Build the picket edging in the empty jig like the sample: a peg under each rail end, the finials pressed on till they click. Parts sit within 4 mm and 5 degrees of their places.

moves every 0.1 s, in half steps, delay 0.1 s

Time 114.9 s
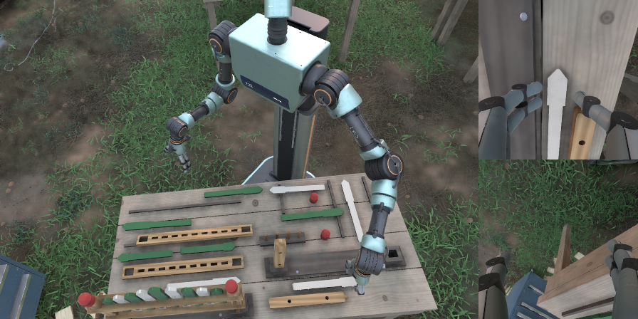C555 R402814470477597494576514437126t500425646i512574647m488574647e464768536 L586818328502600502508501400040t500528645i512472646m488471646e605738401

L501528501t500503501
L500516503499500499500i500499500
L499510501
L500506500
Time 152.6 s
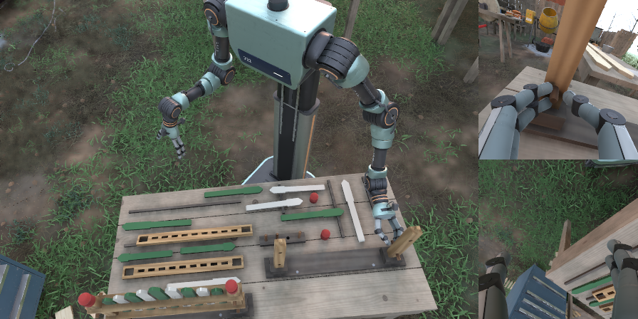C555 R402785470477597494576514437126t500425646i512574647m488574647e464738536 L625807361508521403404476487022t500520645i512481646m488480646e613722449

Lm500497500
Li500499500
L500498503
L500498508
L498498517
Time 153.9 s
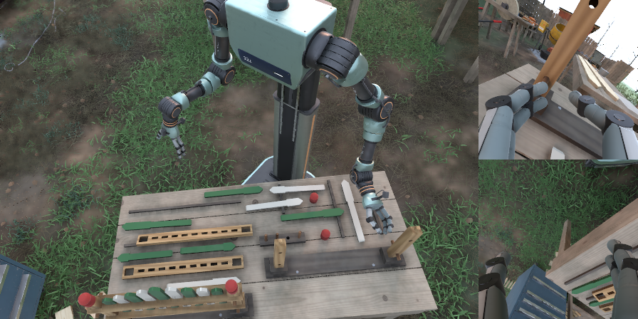C555 R402785470477597494576514437126t500425646i512574647m488574647e464738536 L617801371522507403422441478028t500523645i512478647m488478647e608725459

L467472495465466560500
L469474496465466560500
L473478497465466560500
L474482498463466558500
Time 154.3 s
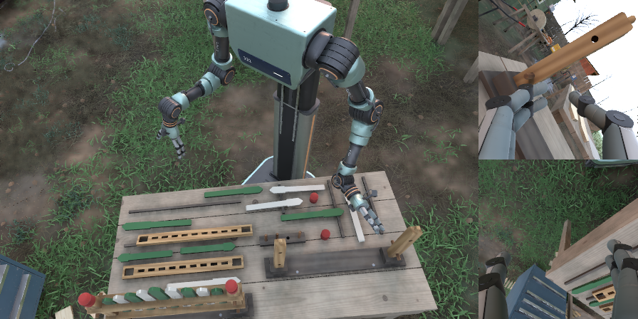C555 R402785470477597494576514437126t500425646i512574647m488574647e464738536 L610796370544498410460410482028t500523645i512478647m488478647e601729459

L475486501463466558500
L473490503465466557500
L472492504463466556500
L472496504463466556500
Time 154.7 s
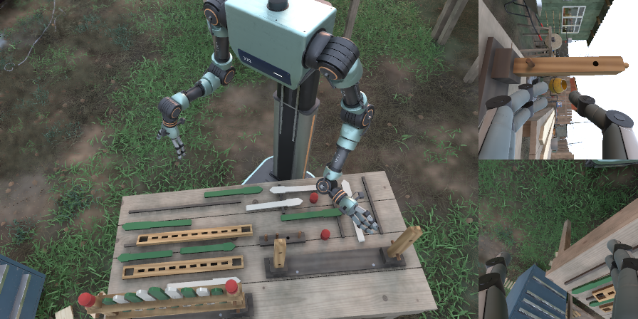C555 R402785470477597494576514437126t500425646i512574647m488574647e464738536 L605793370566500425505400503028t500523645i512478647m488478647e593733457

L468500506463464556500
L463502505463462556500
L459506506464462554500
L455508505463460556500
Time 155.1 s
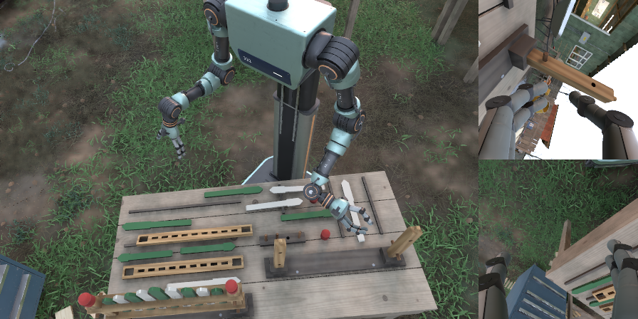C555 R402785470477597494576514437126t500425646i512574647m488574647e464738536 L598794372581513443538414534028t500523645i512478647m488478647e586736454

L449508505463460553500
L442508504463458553500
L437510505466456553500
L432510503466454553500
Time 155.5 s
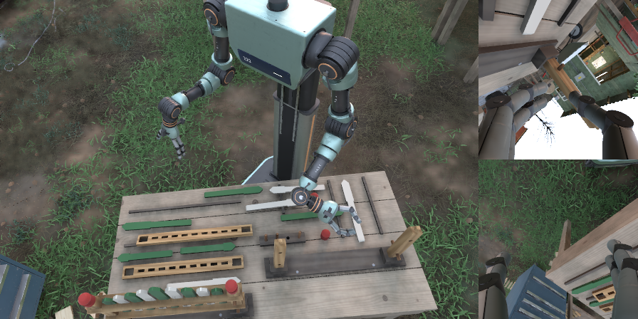C555 R402785470477597494576514437126t500425646i512574647m488574647e464738536 L587797373586533462550446567028t500523645i512478647m488478647e578738449

L425508502467452551500
L418504501468452550500
L411502500471450550500
L405498498471446550500
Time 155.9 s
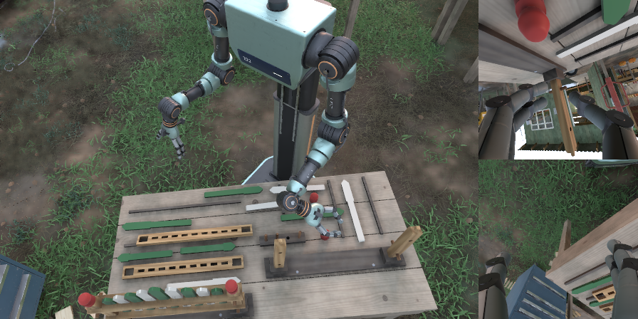C555 R402785470477597494576514437126t500425646i512574647m488574647e464738536 L571799374579558481536481591028t500523645i512478647m488478647e570739443

L401494496474446547500
L396490495477444546500
L389484494481442548500
L388480493485440546500
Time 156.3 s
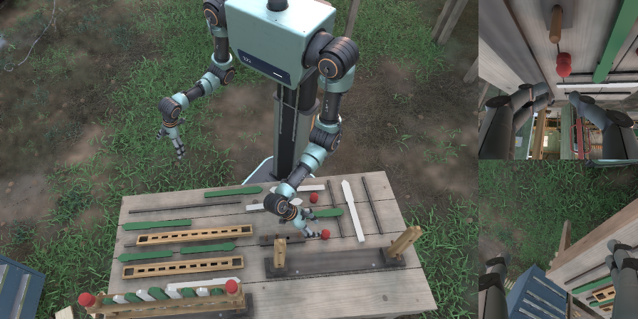C555 R402785470477597494576514437126t500425646i512574647m488574647e464738536 L548798373560580497499505600028t500523645i512478647m488478647e562738435

L391480496489442542500
L396482495493446537500
L411490497497452530500
L432500498500462524500
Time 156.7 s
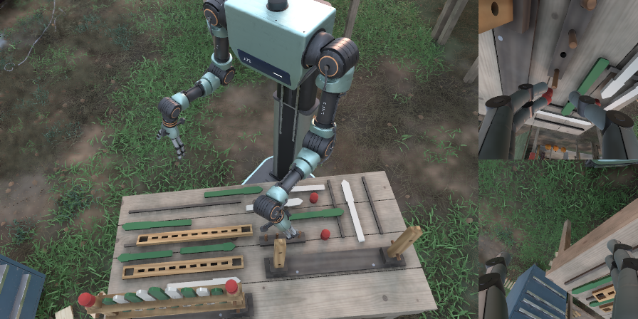C555 R402785470477597494576514437126t500425646i512574647m488574647e465738536 L525795372533594510458505591028t500523645i512478647m488477647e555736427

L459510501499476516500
L482516500500488508500
hold
L500502500
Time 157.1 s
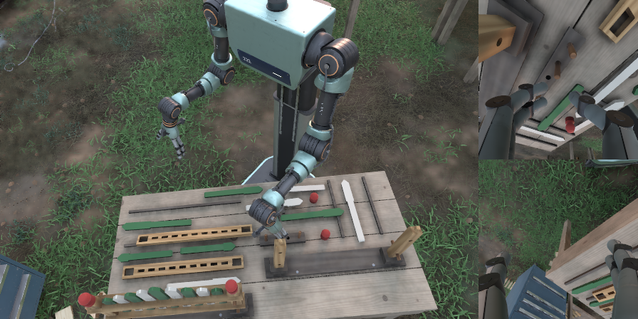C555 R402785470477597494576514437126t500425646i512574647m488574647e465738536 L516797372522596515444500583028t500523645i512478647m488477647e553735425

hold
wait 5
L504508501
L506520500
L506536500
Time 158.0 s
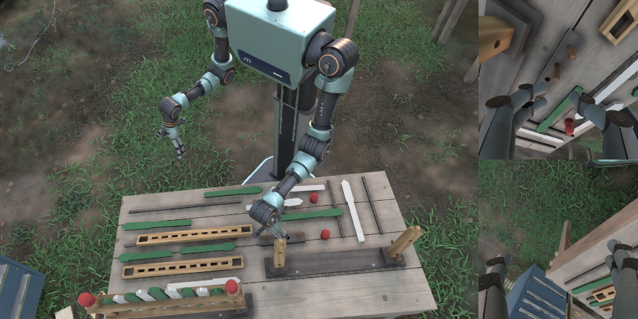C555 R402785470477597494576514437126t500425646i512574647m488574647e465738536 L517799372522596515444500583028t500523645i512478647m488477647e554735425

L501544499
L500542500
L501530501
L501518501
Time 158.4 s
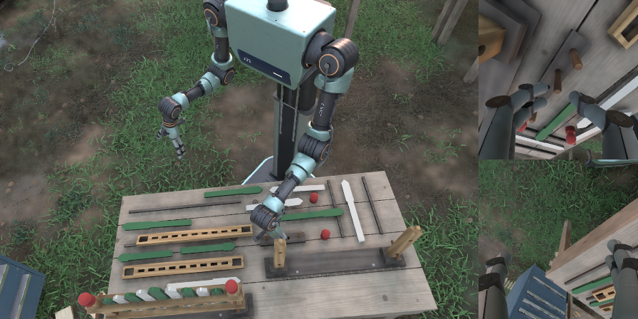C555 R402785470477597494576514437126t500425646i512574647m488574647e465738536 L517807372522596515444500583028t500523645i512478647m488477647e552734424

L501510501
L500504500
hold
hold
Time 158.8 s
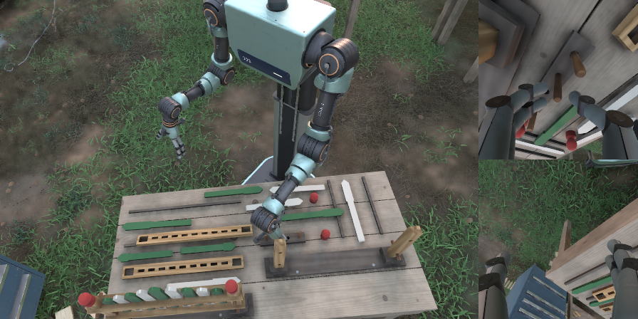C555 R402785470477597494576514437126t500425646i512574647m488574647e465738536 L517810372522596515444500583028t500523645i512478647m488477647e552734424

hold
Lt500496500i500505500m500505500
hold
Lt500496500i500505500m500505500
Lt500496500i500505500m500505500
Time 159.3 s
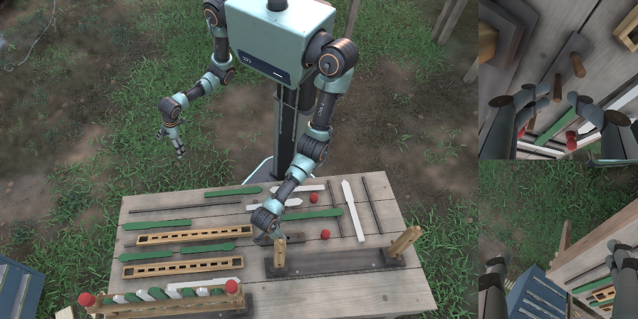C555 R402785470477597494576514437126t500425646i512574647m488574647e465738536 L517810372522596515444500583020t500519645i512482647m488482647e552734424

Lt500496500i500505500m500505500
Lt500496500i500505500m500505500
Lt500496500i500505500m500505500
Lt500496500i500505500m500505500
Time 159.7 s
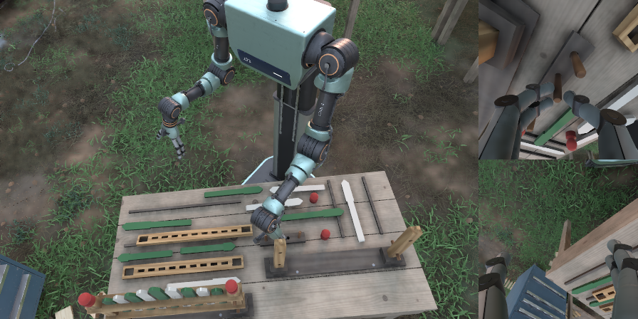C555 R402785470477597494576514437126t500425646i512574647m488574647e465738536 L517810372522596515444500583010t500515645i512488647m488487647e552734424

Lt500496500i500505500m500505500
Lt500496500i500505500m500505500
Lt500501500i500505500m500505500
Lt500498499i500502499m500502499
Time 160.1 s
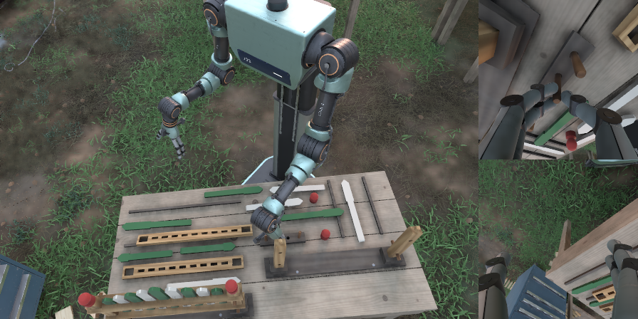C555 R402785470477597494576514437126t500425646i512574647m488574647e465738536 L517810372522596515444500583003t500512646i512492647m488492647e552734424

Lt500494498i500503498m500503498
Lt500493497i500502498
L501496501i500503499m500504499
L501490501t500495498m500505498
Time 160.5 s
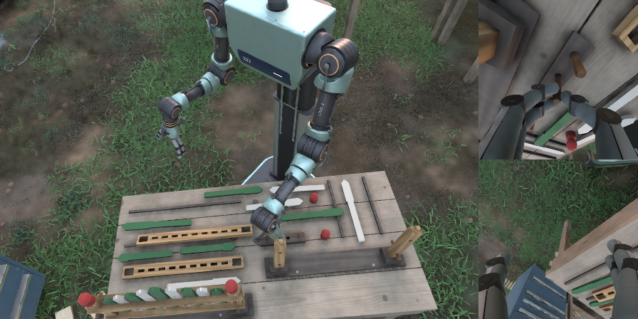C555 R402785470477597494576514437126t500425646i512574647m488574647e465738536 L517810372522596515444500583001t500511645i512493647m488492647e552734424

L501484501
L500476503i500504498
L500470503
L503462503500498500500
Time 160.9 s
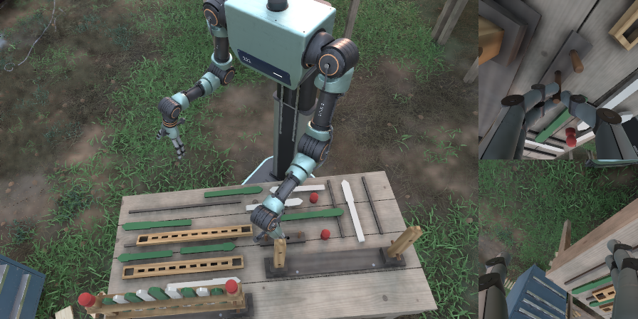C555 R402785470477597494576514437126t500425646i512574647m488574647e465738536 L517805372522596514444500583001t500511645i512493646m488492646e553735425

L503460503500500500500
L504458504500502500500
L516464518503514497500
L537480539507534493500
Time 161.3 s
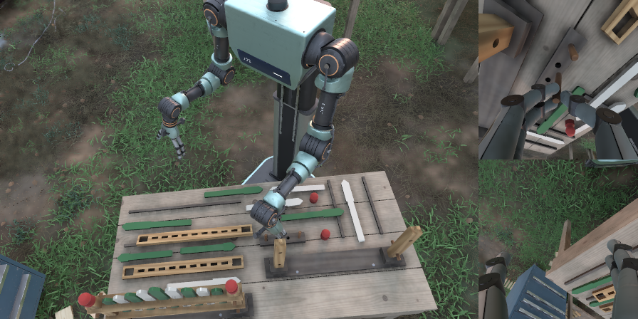C555 R402785470477597494576514437126t500425646i512574647m488574647e465738536 L518798372522596514445500584001t500511645i512493646m488493646e554735426

L564498558511550488500
L585510564513562485500
L601514562514566478500
L607512551516566474500
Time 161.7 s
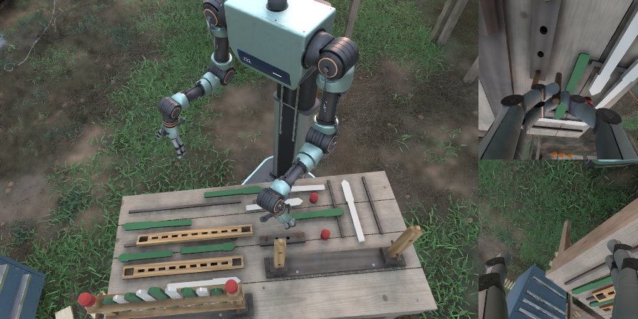C555 R402785470477597494576514437126t500425646i512574647m488574647e465738536 L535798385539592509486496599001t500511645i512493646m488493646e564739440

L613508543517564469500
L616502535517564464500
L613496527518560459500
L617490522519560455500
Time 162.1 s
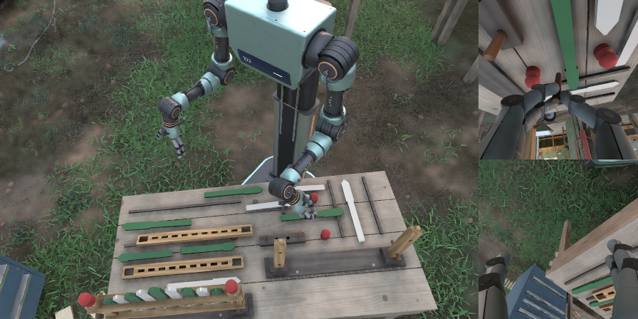C555 R402785470477597494576514437126t500425646i512574647m488574647e464738536 L560799392562578497529481594001t500511645i512493646m488493646e575738453

L610482513518556457500
L609476507519556455500
L601472502519554452500
L593470498519554450500
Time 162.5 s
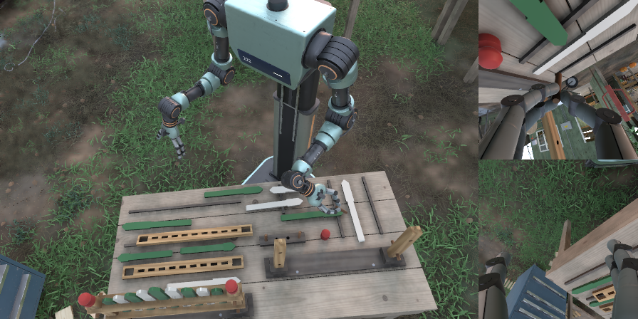C555 R402785470477597494576514437126t500425646i512574647m488574647e464738536 L582794393579557477553456573001t500511645i512493646m488493646e586735463

L583470497520552451500
L576468496520552451500
L562470494520552454500
L554472495522554452500
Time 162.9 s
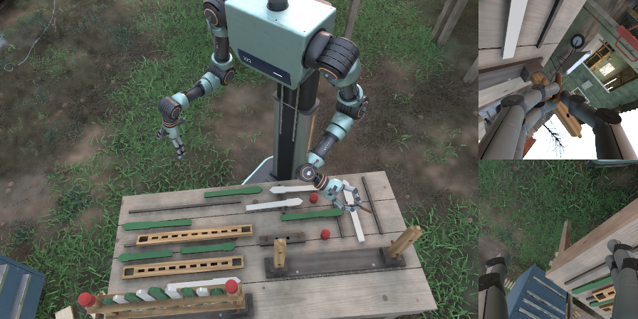C555 R402785470477597494576514437126t500425646i512574647m488574647e464738536 L598787391581533452555428543001t500511645i512493646m488493646e596729471

L544476496522552455500
L535480500522550458500
L523486502521542465500
L514492505518534471500
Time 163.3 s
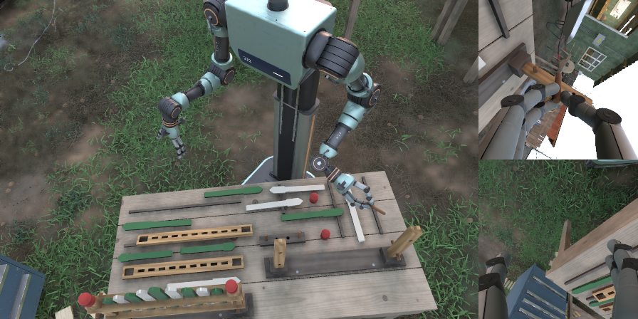C555 R402785470477597494576514437126t500425646i512574647m488574647e464738536 L605783390570521432542411516001t500511645i512493646m488493646e604723476

L510494504513528477500
L507496504509520484500
L503498503505512491500
hold
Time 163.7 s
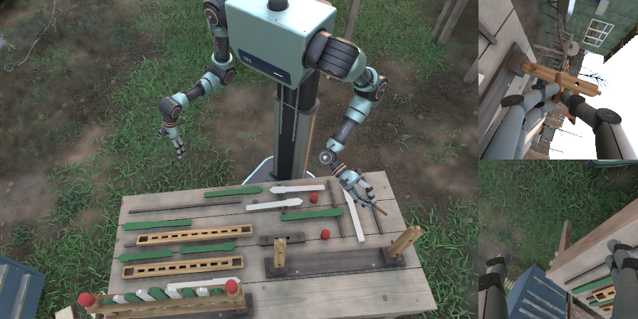C555 R402785470477597494576514437126t500425646i512574647m488574647e464738536 L606782390559518421529404500001t500511645i512493646m488493646e610717479

hold
L501500501500500500500
B505497500
B514490500
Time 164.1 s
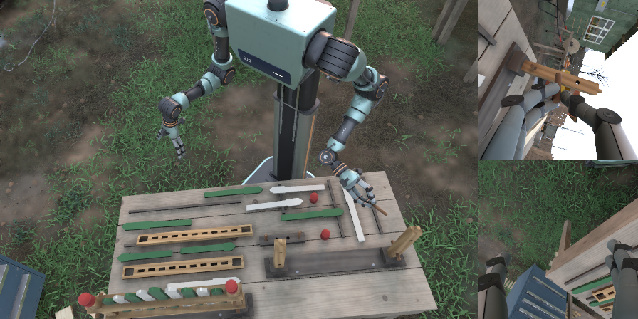C555 R402784470476597494576514437126t500425646i512574647m488574647e464738535 L606782390559517421528404500001t500511645i512493646m488493646e610717479

L497498500 B525483500
B534476499
B542471499
B549466499
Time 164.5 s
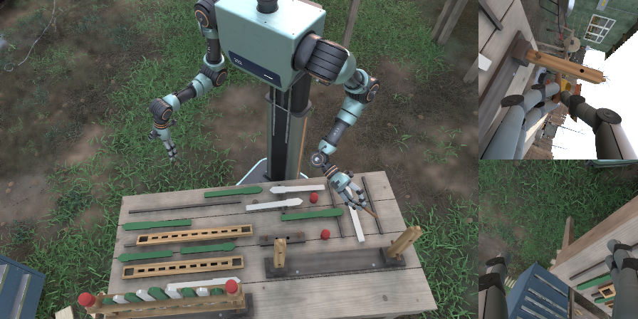C555 R387784466476597494576514437126t500425646i512574647m488574647e449738532 L591782386559518421529404500001t500511645i512493646m488493646e594717475

B554463500
B555462500
B555462499
B553463499
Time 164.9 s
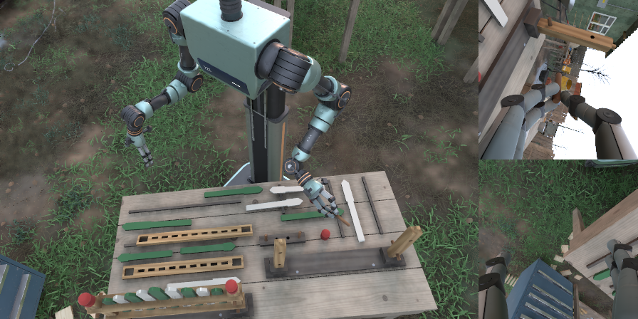C555 R359785459477597494576514437126t500425646i512574647m488574647e422738525 L563782379559517421528404500001t500511645i512493646m488493646e568717468

B551464499
B546468500
B539473499
B531479500
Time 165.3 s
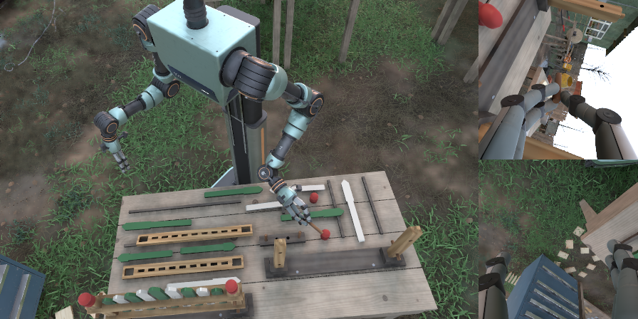C555 R335785454477597494576514437126t500425646i512574647m488574647e399738519 L539782373559517421528404500001t500511645i512493646m488493646e544717462

B521485500
B510493500
hold
hold
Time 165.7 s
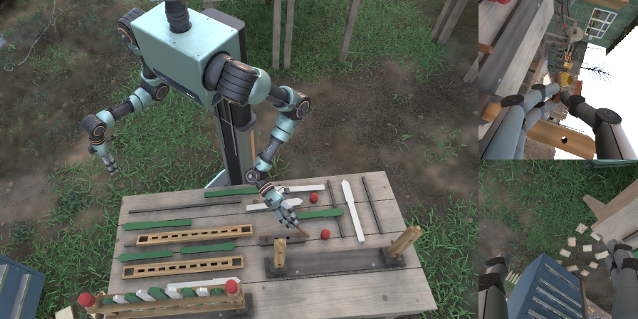C555 R329785452477597494576514437126t500425646i512574647m488574647e392738517 L533782371559517421528404500001t500511645i512493646m488493646e538717460

hold
hold
hold
hold
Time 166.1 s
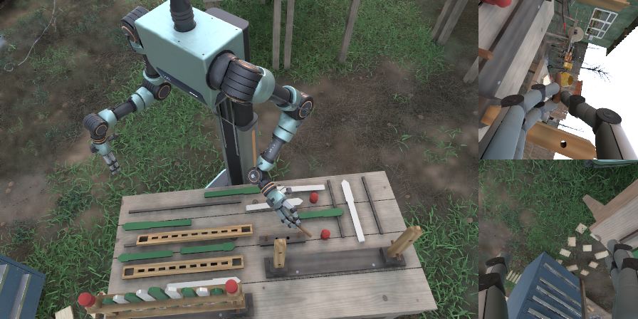C555 R330784452476597494576514437126t500425646i512574647m488574647e392738517 L534782371558517421528404500001t500511645i512493646m488493646e538717460

hold
hold
hold
L501500501503504494500
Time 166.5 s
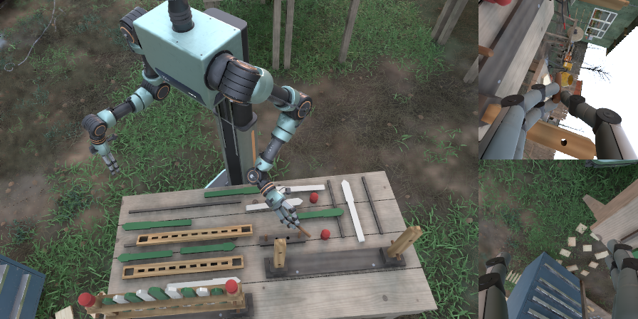C555 R329785452477597494576514437126t500425646i512574647m488574647e392738517 L534782371558517421528404500001t500511645i512493646m488493646e538717460

L500502500505508486500
L499506501510514474500
L496510502514520464500
L489514501519526452500
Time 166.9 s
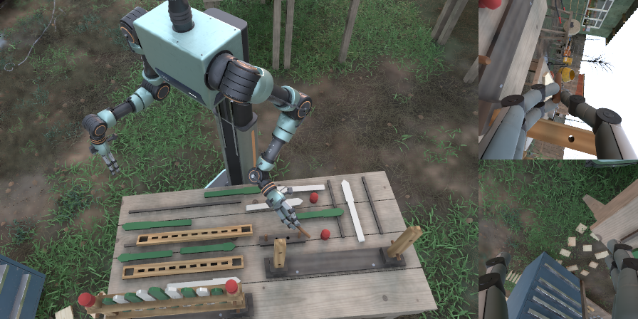C555 R329785452477597494576514437126t500425646i512574647m488574647e392738517 L533783371553513416511401492001t500511645i512493646m488493646e537717461

L480522501523532442500
L472530501524536441500
L465536500525538439500
L460540502527538438500
